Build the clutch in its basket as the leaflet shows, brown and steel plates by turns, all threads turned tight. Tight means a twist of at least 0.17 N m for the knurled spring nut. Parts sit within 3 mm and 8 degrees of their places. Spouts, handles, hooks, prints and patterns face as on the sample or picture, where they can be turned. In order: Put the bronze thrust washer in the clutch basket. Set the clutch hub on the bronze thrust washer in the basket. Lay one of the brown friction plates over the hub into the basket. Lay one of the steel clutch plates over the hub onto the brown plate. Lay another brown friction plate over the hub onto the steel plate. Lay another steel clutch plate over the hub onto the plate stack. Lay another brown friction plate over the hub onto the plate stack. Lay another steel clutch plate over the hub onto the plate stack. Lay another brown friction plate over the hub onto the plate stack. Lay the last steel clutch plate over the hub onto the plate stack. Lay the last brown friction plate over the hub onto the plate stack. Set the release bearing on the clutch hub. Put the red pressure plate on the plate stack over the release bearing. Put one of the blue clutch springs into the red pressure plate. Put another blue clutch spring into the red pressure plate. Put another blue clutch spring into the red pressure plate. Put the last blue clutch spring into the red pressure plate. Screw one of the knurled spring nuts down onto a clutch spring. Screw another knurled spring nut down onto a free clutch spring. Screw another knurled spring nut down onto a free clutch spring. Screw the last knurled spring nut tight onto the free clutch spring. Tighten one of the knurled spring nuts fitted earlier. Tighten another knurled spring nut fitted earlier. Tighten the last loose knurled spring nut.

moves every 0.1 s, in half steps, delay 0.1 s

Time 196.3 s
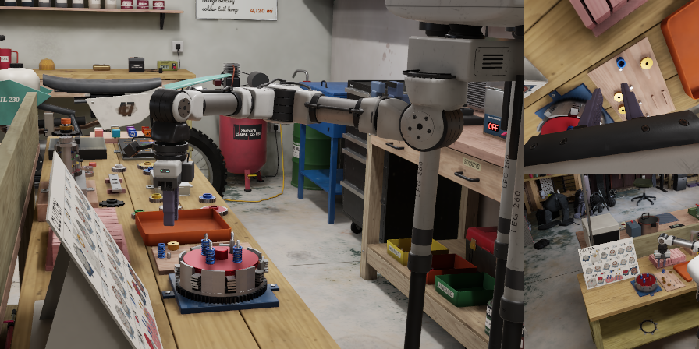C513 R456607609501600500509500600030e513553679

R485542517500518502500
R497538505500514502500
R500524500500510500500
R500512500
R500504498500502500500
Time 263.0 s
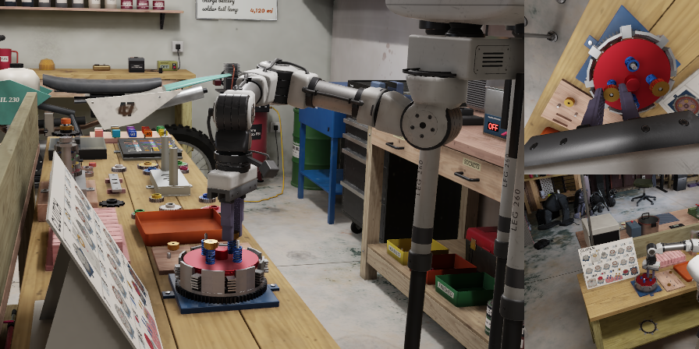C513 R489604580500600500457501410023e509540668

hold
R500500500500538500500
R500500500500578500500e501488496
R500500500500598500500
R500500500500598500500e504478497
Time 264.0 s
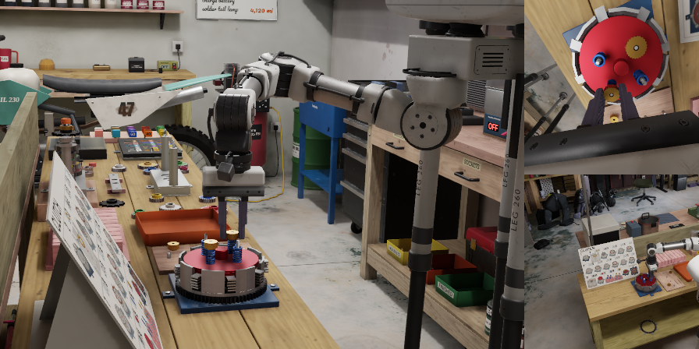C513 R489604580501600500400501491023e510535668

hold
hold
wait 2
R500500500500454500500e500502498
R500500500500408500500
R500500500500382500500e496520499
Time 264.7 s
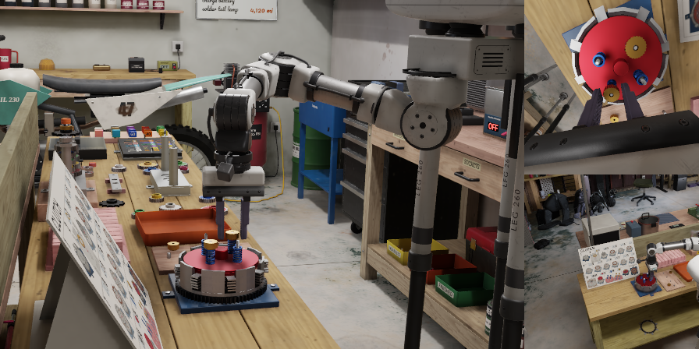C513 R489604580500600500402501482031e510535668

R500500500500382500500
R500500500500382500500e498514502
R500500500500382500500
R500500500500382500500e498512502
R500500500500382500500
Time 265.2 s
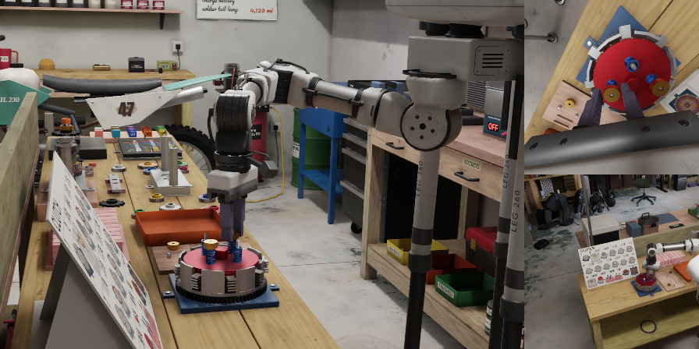C513 R489604580500600500464501407031e509540668

R500500500500382500500e498514502
R500502500500382500500
R500500500500382500500e498514500
R500500500500380500500
R500500500500380500500e497512496
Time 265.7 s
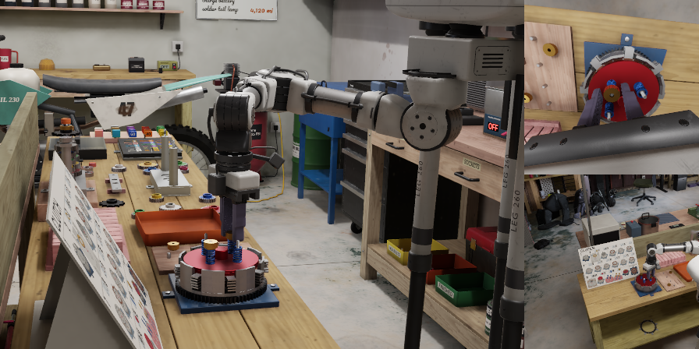C513 R489604580501600500562500421031e508544669

R500502500500382500500
R500500500500382500500e500506500
R500500500500382500500
R500498500500382500500e500504500
R500500498500382500500
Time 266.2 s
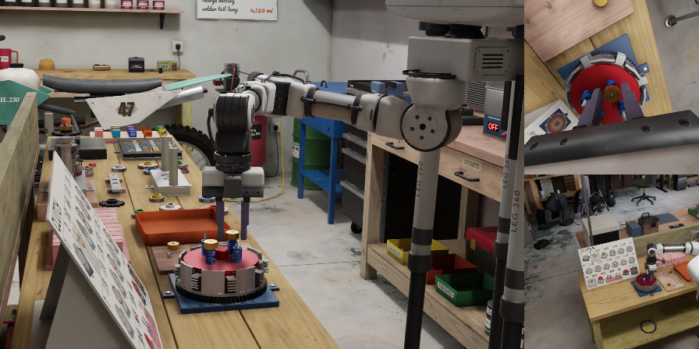C513 R489604580501600501599499513031e508547669

R500500500500382500500e498510498
R500498500500388500500
R500490500500426500500
R500482502500466500500
R499464506500484500500e506476507
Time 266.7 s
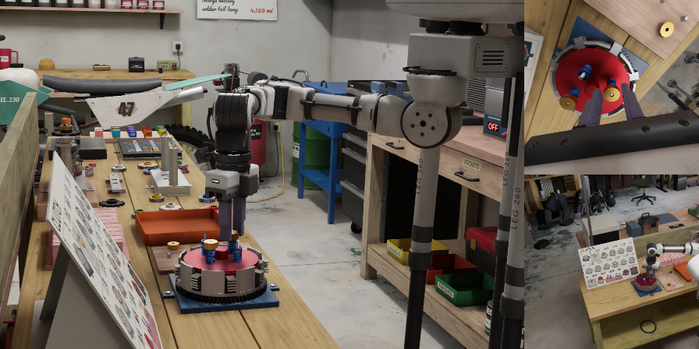C513 R489604580501600501549499587031e508550668

R501456516500480500507
R502470532500470500500
R504492548500464500500
R504514560500462500500
R503522567500460500500
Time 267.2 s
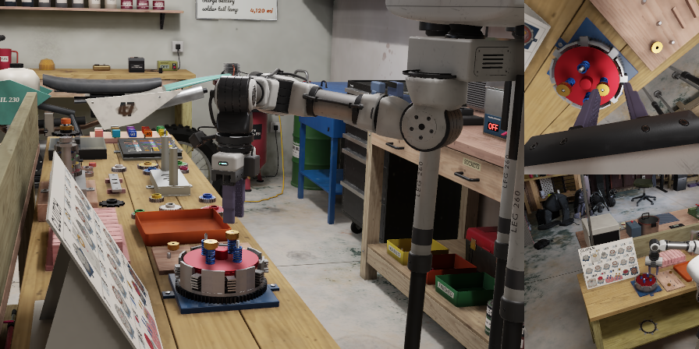C513 R490597586501600501529499596038e510547673

R504526569500460500500e540518563
R504528569500460500500e541520559
R506528568500462500500e542518555
R505528566500462500500e543522552
R504532558500462500500e540518547
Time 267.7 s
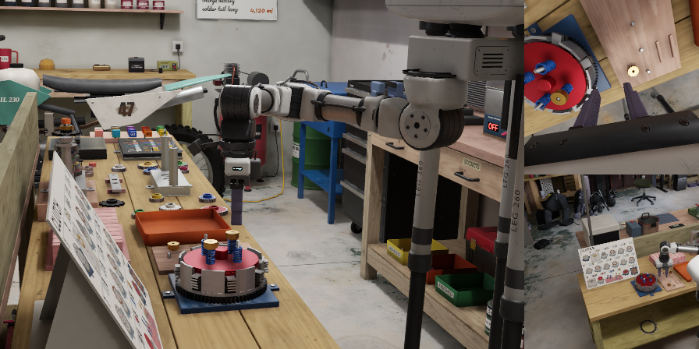C513 R491603603500600500495500600038e520552688

R504536548500464500500
R502540530500470500500
R501544516500474500500
R499538504500482500500
R500524500500488500500
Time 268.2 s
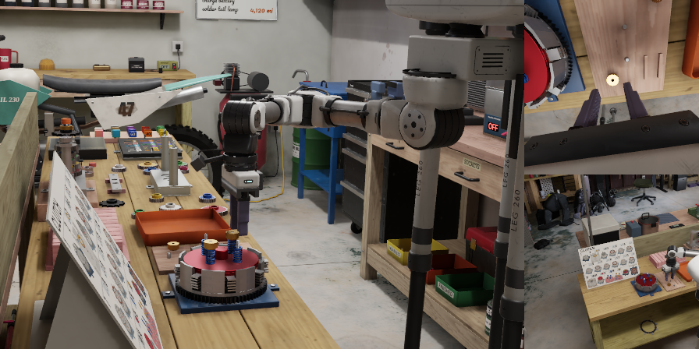C513 R492612613500600500466500594038e528558696

R500512500
hold
hold
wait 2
R500508500
R500516500
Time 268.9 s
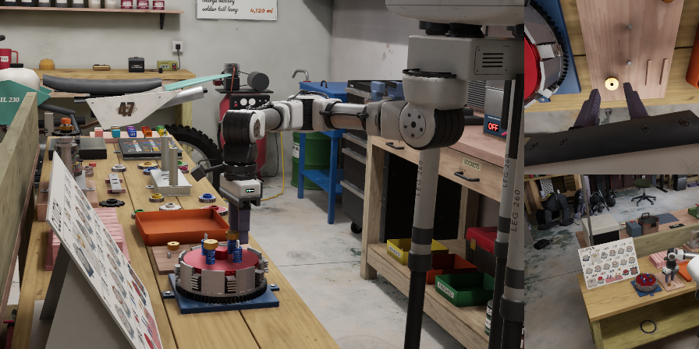C513 R492616614500600500461500592038e528560697

R500528500
R500532500
R500532500
R500526500
R500518500
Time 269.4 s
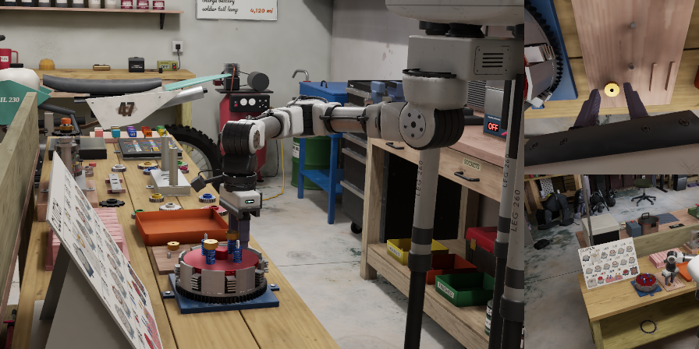C513 R492622614500600500461500592038e528563696

R498510500
hold
R500502500
R500500500500500500462
hold
R500500500
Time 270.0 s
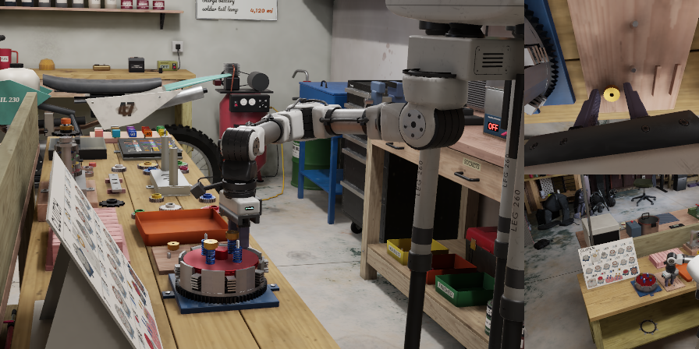C513 R491625614500600500461500592038e529565696

hold
hold
hold
hold
hold
R500494500
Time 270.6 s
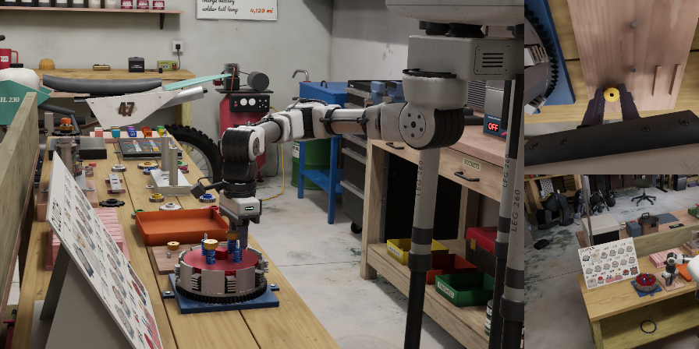C513 R491625614500600500461500592023e529565696

R500482500500498500500e498482500
R500456500500490500500
R500432498500482500500
R495420485500472500500
R489420466502468500500
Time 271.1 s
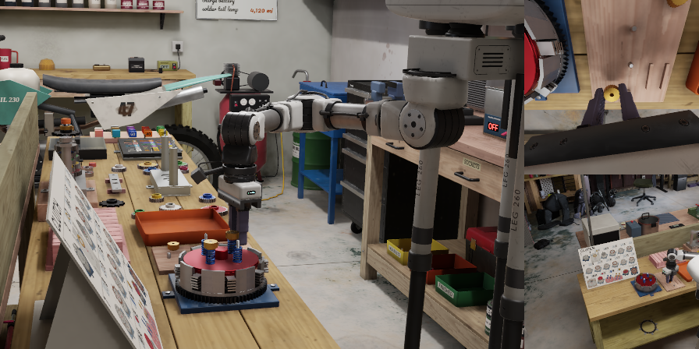C513 R491615613500600500454500589023e528560697

R477434439502468500500
R469450419500470500500
R462462406500470500500e436470415
R461464400498472500500e441470412
R462466402498472500500
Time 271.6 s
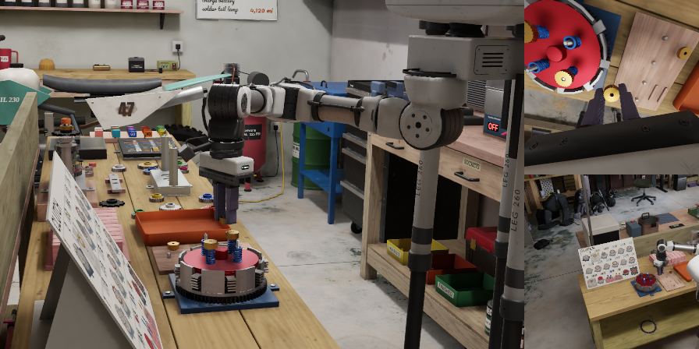C513 R484601595501600501431500573023e516552682

R465470407498472500500
R471484428500470500500
R480500453500470502500
R491510477500476502500
R496510493498484500500
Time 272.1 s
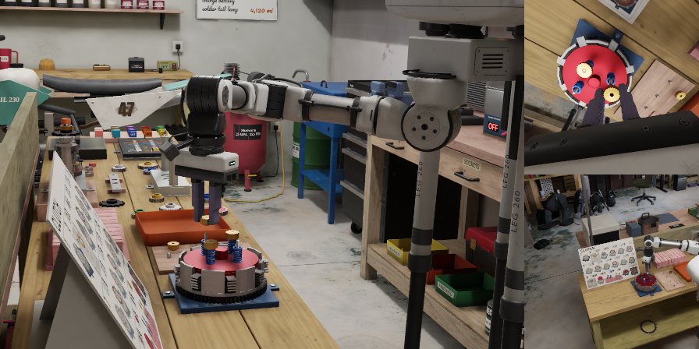C513 R477597577501600501415500553023e505549663

R500508500498492500500
hold
hold
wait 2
R500502500
R500506500502498500500
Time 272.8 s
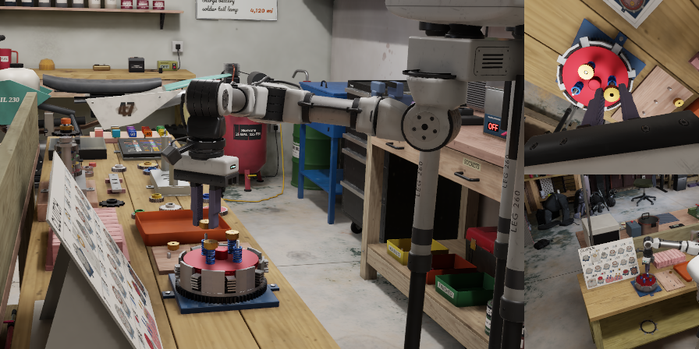C513 R477598577500600500413500548023e505550662

R500512502e500496500
R500518502
R500520502
R500520500
R500516500
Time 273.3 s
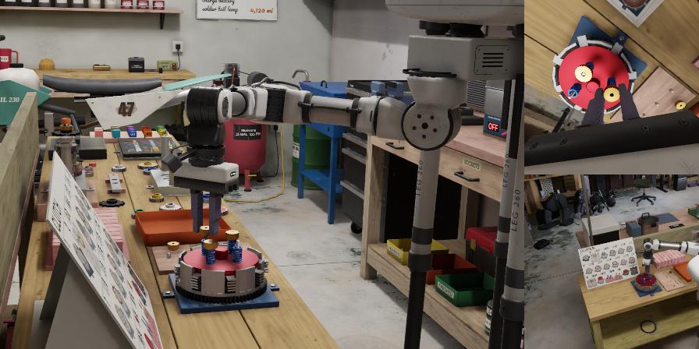C513 R477602577501600501412500548023e505551662

R500510500
R500504500
hold
hold
R500504500500546500500
R500504500500594500500e500494498
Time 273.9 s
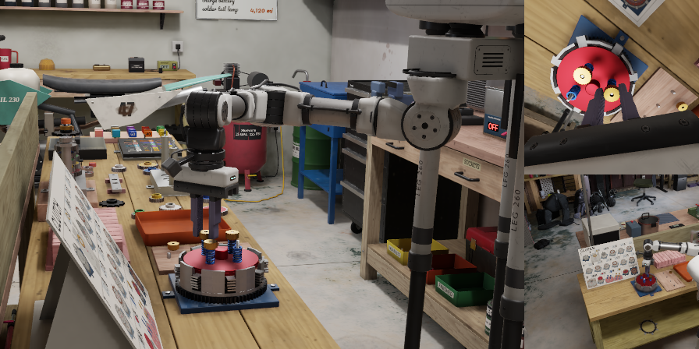C513 R477603577501600501413500549023e505552662

R500504500500618500500
R500504500502620500500
R500504500502620500500e500496498
R500504498502620500500
R500504498502620500500e500492498
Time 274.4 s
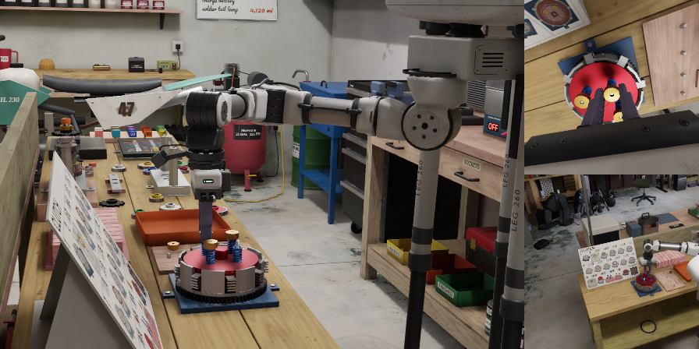C513 R477603577501600500495500600023e505551663

R502504498502620500500
R502504498502620500500e500492498
R502504498502618500500
R500504498502620500500e499490496
R500504498500620500500
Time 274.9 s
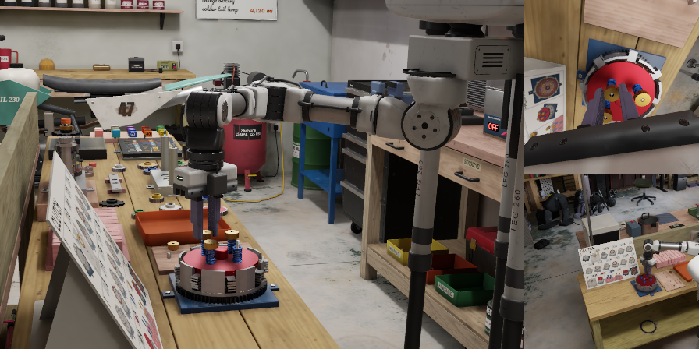C513 R477603577501600501583499556023e505550663

R500504498500620500500e499492496
R500504498500620500500
R499504496500620500500e499490496
R499504496500620500500
R499504496500620500500e499490496
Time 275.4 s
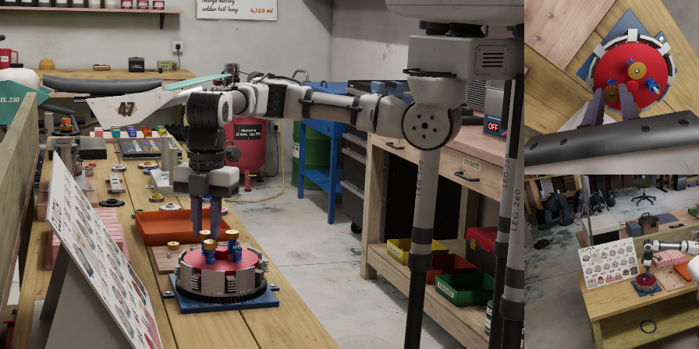C513 R477603577501600501590500457023e505548663

R497504496500620500500
R498504498500620500500e502486500
R498504498500620500500
R498504498500620500500
R498504498500620502500e499490496
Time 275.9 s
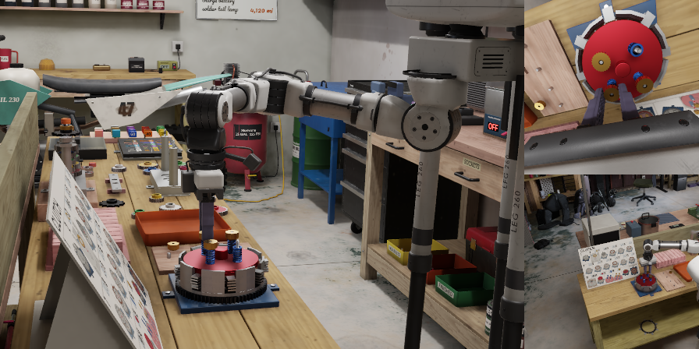C513 R477603577501600501509501400023e506545663

R498504498500620502500
R498504498500620502500e502482500
R498504498500620500500
R498504500500620500500e502486500
R498504500500620500500
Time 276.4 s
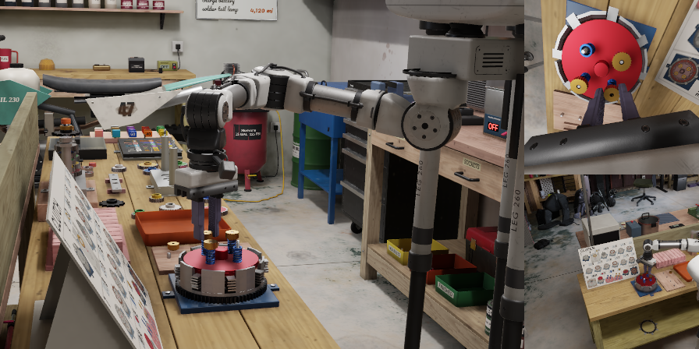C513 R477603577501600501419501441023e506542662

R498504500500612500510e502484498
R498504500500574500508
R498504500500532500500
hold
hold
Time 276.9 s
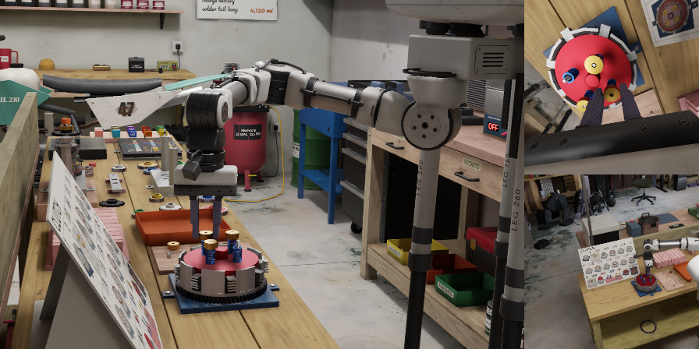C513 R477604577501600501400501501031e506539662

hold
hold
hold
R500500500500454500500
R500500500500408500500e498512498
R500500500500382500500
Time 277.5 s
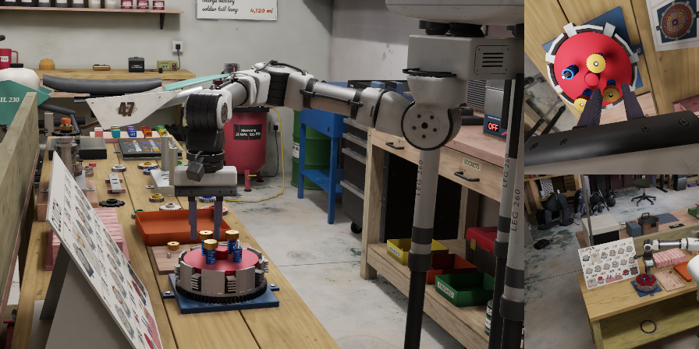C513 R477604577501600501402501482031e506540662

R500500500500382500500e498512498
R500500500500382500500
R500500500500380500500e498512498
R500500500500380498500
R500500500500380498500e500506502
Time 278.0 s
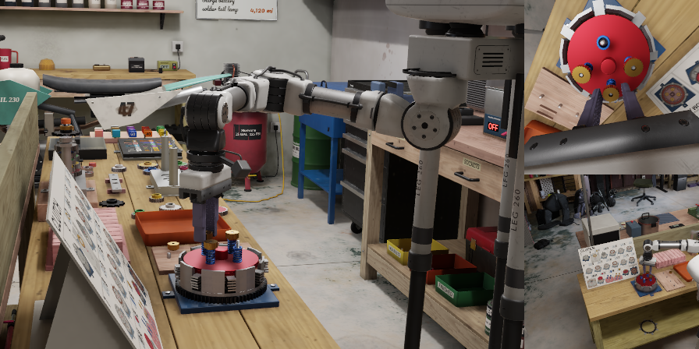C513 R477604577500600501466501406031e506544662

R500500500500382500500
R500500500500382500500e500506502
R500500500500380500500
R500500500500380500500e498512498
R500500500500380500500e498510498
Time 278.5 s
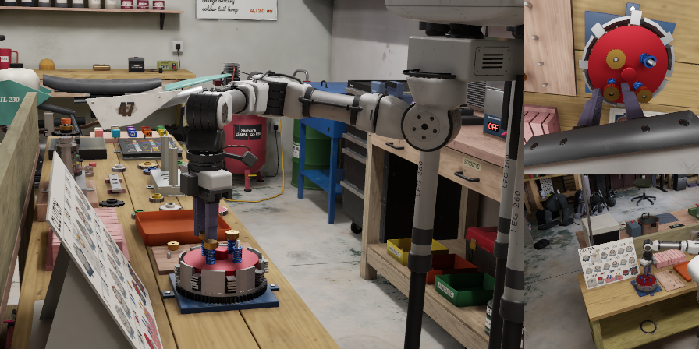C513 R477604577500600501564500423031e506546663

R500500500500382498500
R500502500500382498500e500506500
R500502500500382500500
R500500500500380500500e500504500
R500498500500380500500
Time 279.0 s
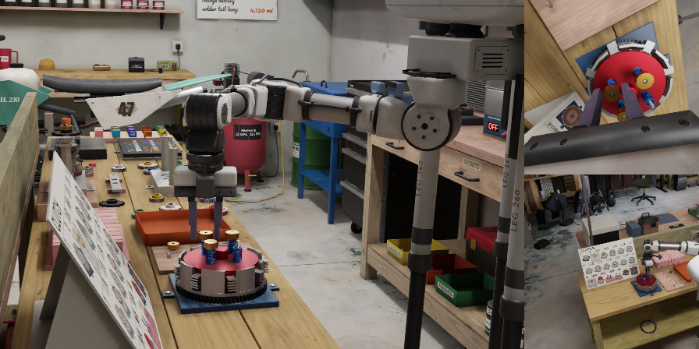C513 R477604577501600501599499515031e505549662

R500500500500380500500e500504502
R500500500500382500500
R500500500500382500500e500504500
R500500500500380498500
R500500500500380498500e500504502
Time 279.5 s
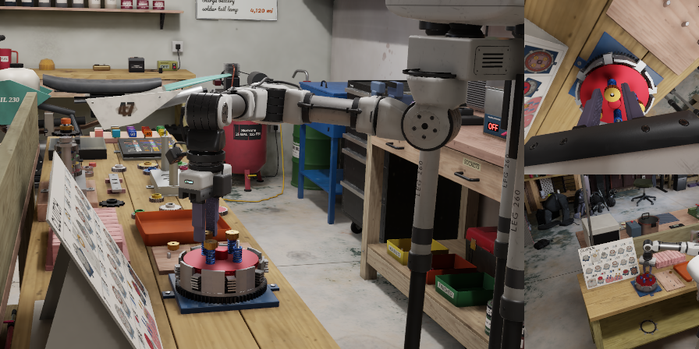C513 R477604577500600501537499593031e505550662

R500500500498382500500
R500500500498382500500e500502500
R500500500500380500500
R500500500500380500500e500500500
R500502500500388500500
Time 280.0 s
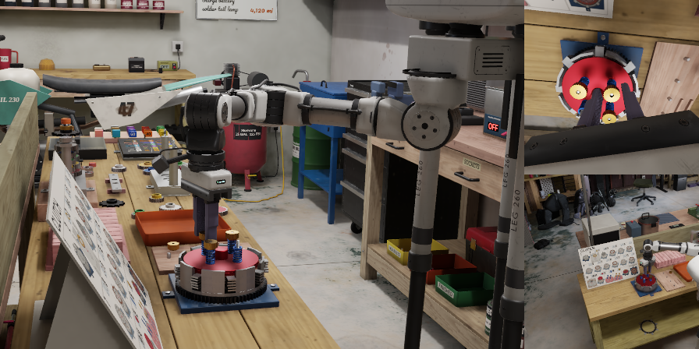C513 R477604577501600501438500579031e505552662

R500500500500428500500
R500500500500470500500
hold
R500500500500500500469
R500500500
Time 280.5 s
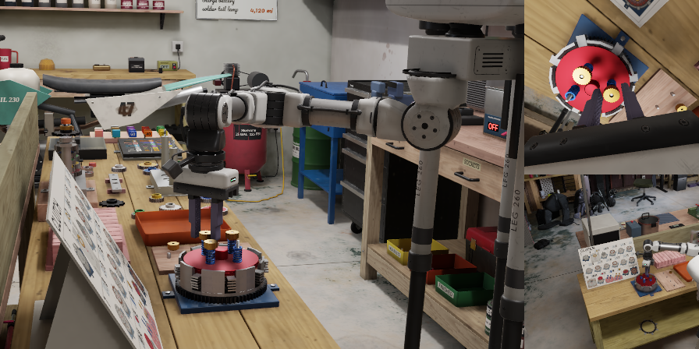C513 R477604577501600501411500546031e505553662

hold
hold
hold
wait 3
R500500500500546500500e500492498
R500500500500592500500
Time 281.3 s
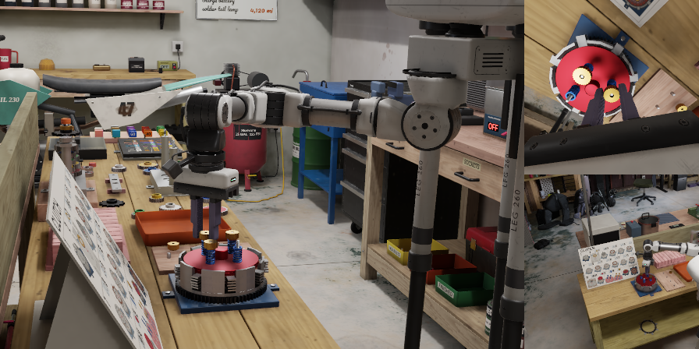C513 R477604577501600501411500546023e505553662

R500500500500618500500e500492498
R500500500500618500500
R500500500500618500500e500494498
R500500500500618500500
R500500500500620500500e500494498
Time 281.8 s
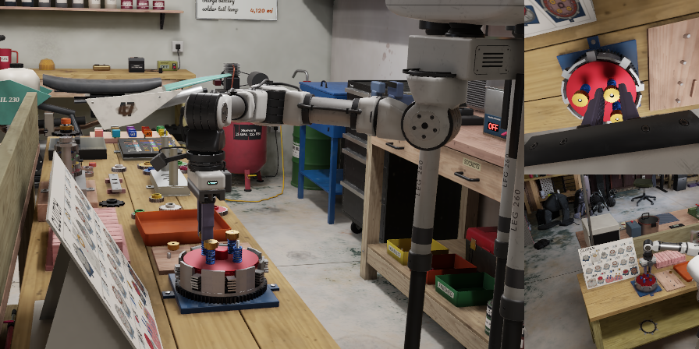C513 R477604577501600501483499598023e505551663

R500500498502620500500
R500500498502618500500e500490498
R500500498500618500500
R500500498500620502500e500492498
R500500498500620500500e500492498
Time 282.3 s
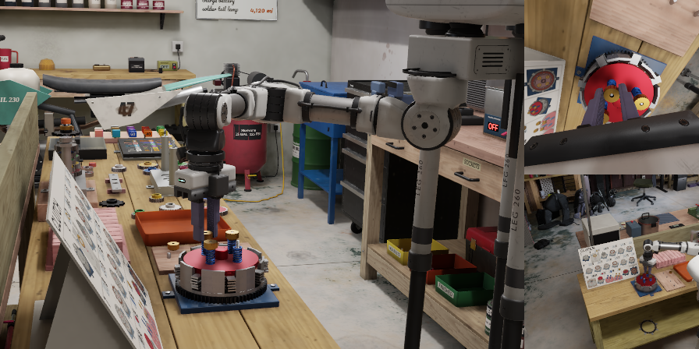C513 R477604577501600501576499565023e505550663

R500500498500618500500
R500500498500618500500e500492498
R500500498500620500500
R500500498500620500500e502486500
R498500498500620500500
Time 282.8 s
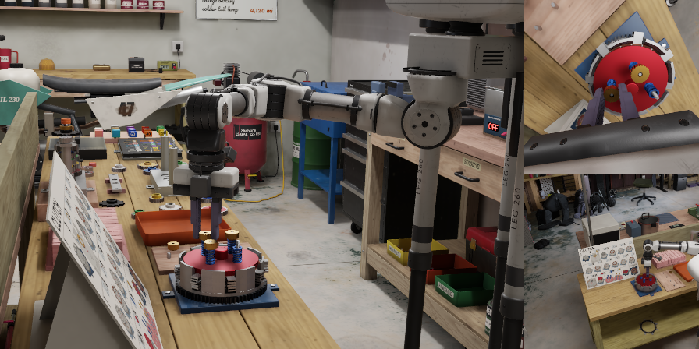C513 R477604577501600501595500467023e505548663

R498500498500618500500
R498500498500618500500e500490498
R498500498500620502500
R498500498500620502500e499488496
R498500498500620500500e502486500
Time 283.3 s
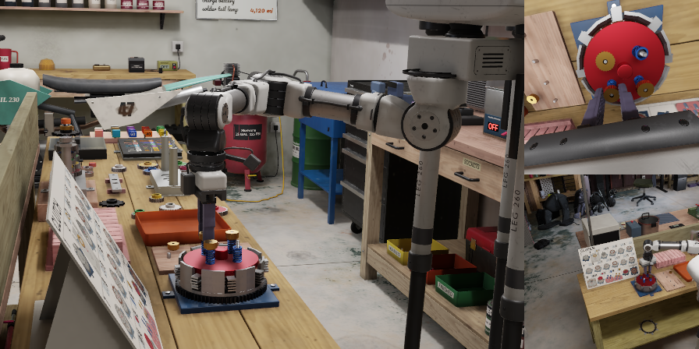C513 R478604577501600501520501402023e506546663

R498500498500618500500
R498500500500618500500
R498500500500620500500e502484500
R498500500500620500500
R498500500502620500500
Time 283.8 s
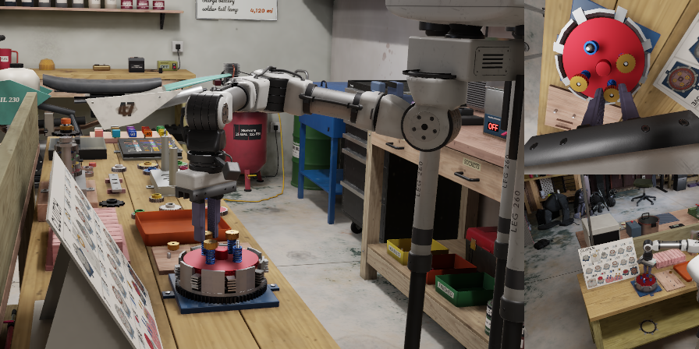C513 R477604577501600500426501433023e506543663

R498500500502610500510e502484498
R498500500500572500508
R498500500500530500500
hold
hold
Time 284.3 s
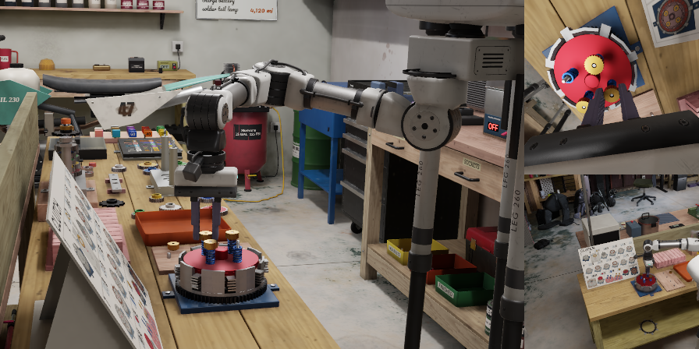C513 R477604577501600500400501500023e506540662

hold
R502500500500500500500
hold
hold
hold
R500500500500454500500
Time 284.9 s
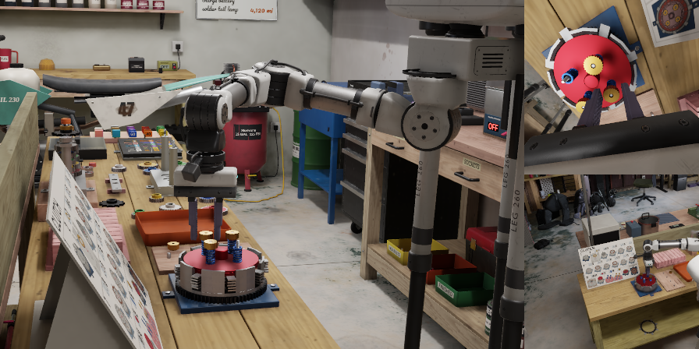C513 R477604577501600501400501501031e506540662

R500500500500408500500e498512500
R500500500500382500500
R500500500500382500500e498512500
R500500500500382500500
R500500500500380500500e498512498
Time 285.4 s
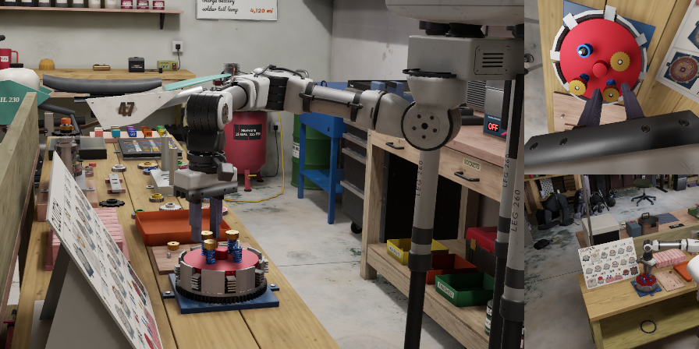C513 R477604577500600501431501428031e506543662

R500500500500380498500
R498500500500380498500e500506502
R500500500500382500500
R500500500500382500500
R500500500500382500500e498512498
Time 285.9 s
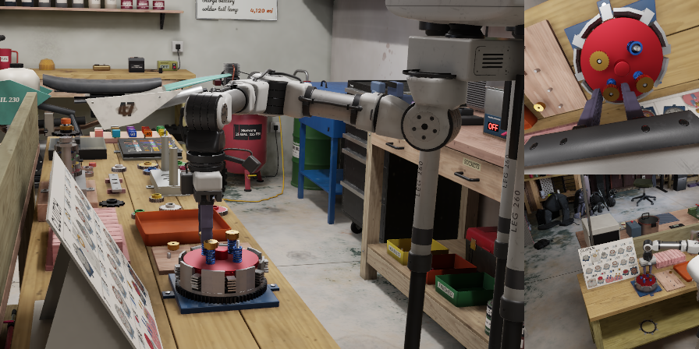C513 R477604577501600501527501404031e506545663

R500502500500380500500
R500500500500380500500e500502502
R500500500500380500500
R500498500500382500500e500504500
R500500500500382500500
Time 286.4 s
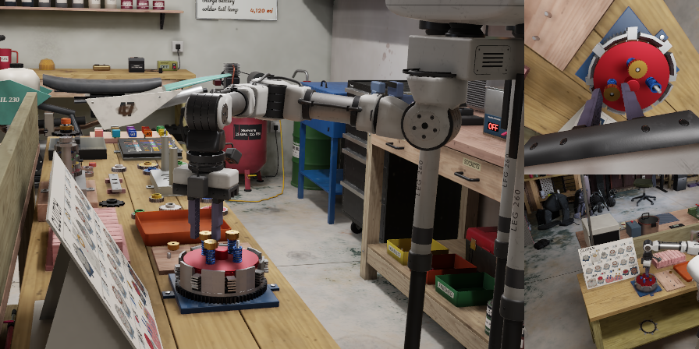C513 R477604577500600501597500475031e505548663

R500500500500382498500e500504502
R500502500500380498500
R500500500500380500500e500504502
R500500500500380500500
R500498500500382500500e500500500
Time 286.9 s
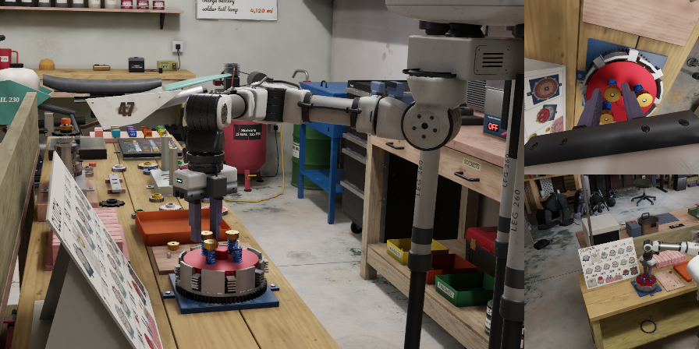C513 R477604577501600501571499571031e505550662

R500500500500382500500
R500500500500380500500e500506502
R500500500500380500500
R500500500500380500500e500504500
R500500500500382498500
